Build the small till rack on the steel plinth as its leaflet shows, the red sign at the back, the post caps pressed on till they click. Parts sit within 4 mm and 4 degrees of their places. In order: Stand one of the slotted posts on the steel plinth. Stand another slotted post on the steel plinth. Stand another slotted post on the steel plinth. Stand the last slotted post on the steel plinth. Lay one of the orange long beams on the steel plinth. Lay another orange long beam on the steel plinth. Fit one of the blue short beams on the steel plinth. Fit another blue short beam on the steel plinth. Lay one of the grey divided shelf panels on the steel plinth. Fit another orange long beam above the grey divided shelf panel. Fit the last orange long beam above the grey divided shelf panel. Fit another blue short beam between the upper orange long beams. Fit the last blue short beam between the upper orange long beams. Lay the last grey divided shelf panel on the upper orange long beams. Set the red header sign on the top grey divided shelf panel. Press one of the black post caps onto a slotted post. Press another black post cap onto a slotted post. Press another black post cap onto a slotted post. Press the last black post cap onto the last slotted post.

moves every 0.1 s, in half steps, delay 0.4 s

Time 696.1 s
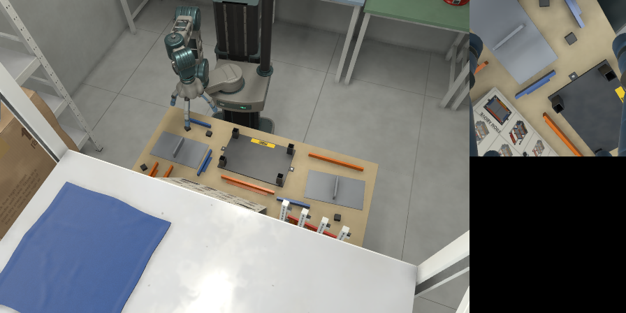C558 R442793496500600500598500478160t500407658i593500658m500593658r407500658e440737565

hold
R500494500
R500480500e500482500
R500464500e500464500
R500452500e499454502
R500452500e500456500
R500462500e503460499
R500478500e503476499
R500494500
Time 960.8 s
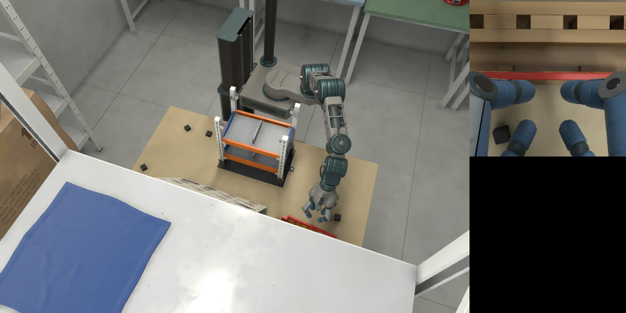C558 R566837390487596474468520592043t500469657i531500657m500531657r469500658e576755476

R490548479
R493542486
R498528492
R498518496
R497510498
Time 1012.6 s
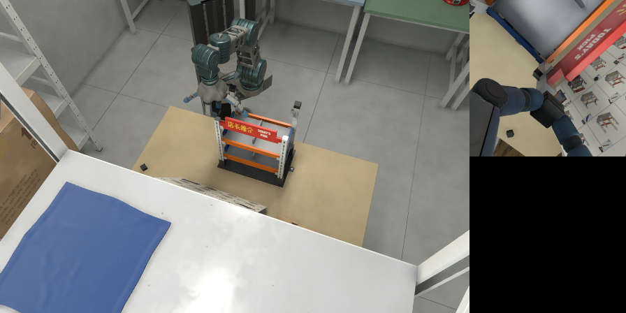C558 R469768468504600498465500406019t500481656i621500640m500519656r374500636e498728529

R500522500
R500516500
R500510500
R500508500
R500508500
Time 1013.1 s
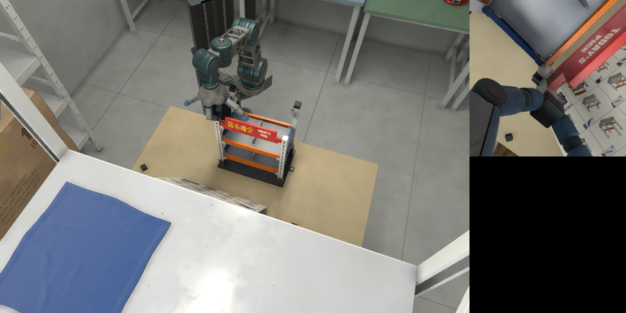C558 R469774468505600498465500406019t500481656i621500639m500519656r373500636e499728530

R500508500
hold
hold
hold
R500508500
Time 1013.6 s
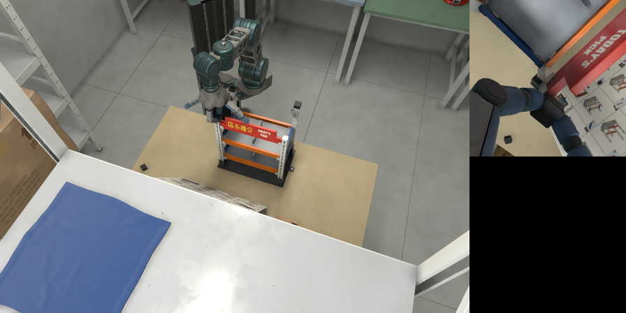C558 R469777468504600498465500406019t500481656i621500639m500519656r373500636e500728530

R500516500
R500518500
R500522500i504500497r498500497
hold
hold
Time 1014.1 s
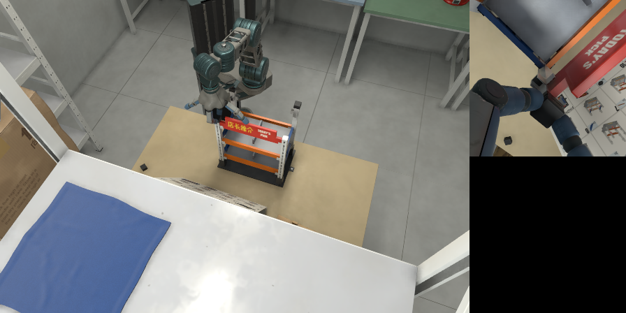C558 R469778468504600498465500406019t500481656i622500639m500519656r373500636e500729530

R499510497i504500497
R499500497i502500498
R501492496i500500499
R501486498
R500486500
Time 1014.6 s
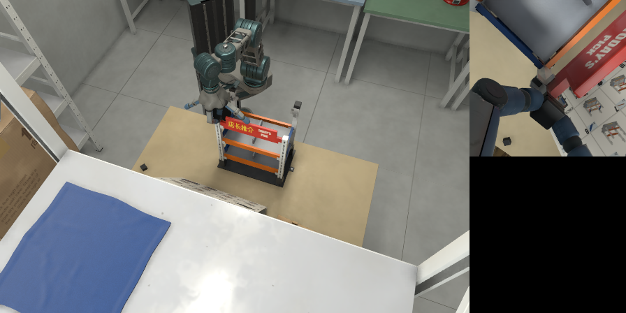C558 R469779468504600497465499406019t500481656i626500636m500519656r371500633e501729529

R499490502
hold
hold
R499502502
R499510502499500502500
